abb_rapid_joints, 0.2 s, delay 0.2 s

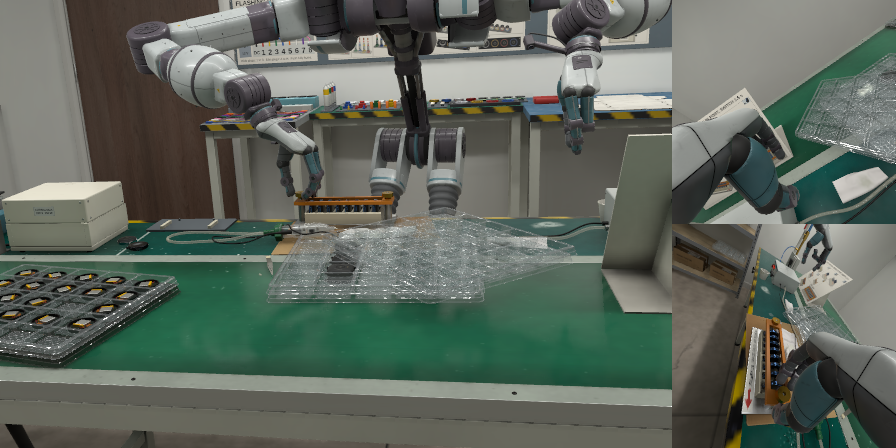R joints 102 62 -98 126 79 -41 -13, 532 -118 87, 1 0 -100, 25 97 0, 31, tips 20 32 153, 34 84 155, 9 84 154. L joints 64 95 -48 127 55 -54 57, 580 480 208, 1 0 -100, -98 -17 -1, 30, tips 22 -23 153, 22 -93 155, 9 -54 92. Torso joints 440. Base. Camera 1962 519 441, -90 -35 -27, -34 94 -6
T_ROB_R: MoveAbsJ [102.3,61.5,-98.3,125.6,79.2,-40.6,-13.0], vmax, fine, tool0;
T_ROB_R: g_MoveTo 31.2;
T_ROB_R: Set_thumb [20.4,32.4,153.2];
T_ROB_R: Set_index [33.5,84.0,154.6];
T_ROB_R: Set_middle [8.5,84.1,154.5];
T_ROB_L: MoveAbsJ [63.8,95.3,-47.9,127.0,55.3,-54.0,57.0], vmax, fine, tool0;
T_ROB_L: g_MoveTo 29.8;
T_ROB_L: Set_thumb [21.7,-23.3,153.2];
T_ROB_L: Set_index [21.7,-92.5,154.9];
T_ROB_L: Set_middle [8.5,-54.5,92.4];
Set_torso [440.1];
Set_base [0.0,0.0,0.0];

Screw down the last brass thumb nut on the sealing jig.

T_ROB_R: MoveAbsJ [100.8,55.5,-93.7,115.6,106.7,-56.2,-60.4], vmax, fine, tool0;
T_ROB_R: g_MoveTo 32.0;
T_ROB_R: Set_thumb [20.5,32.0,153.2];
T_ROB_R: Set_index [33.5,84.2,154.2];
T_ROB_R: Set_middle [8.5,84.5,154.5];
T_ROB_L: MoveAbsJ [63.7,95.3,-47.9,126.9,55.3,-53.8,56.9], vmax, fine, tool0;
T_ROB_L: g_MoveTo 30.1;
T_ROB_L: Set_thumb [21.6,-23.4,153.2];
T_ROB_L: Set_index [21.6,-92.4,154.9];
T_ROB_L: Set_middle [8.4,-54.0,91.9];
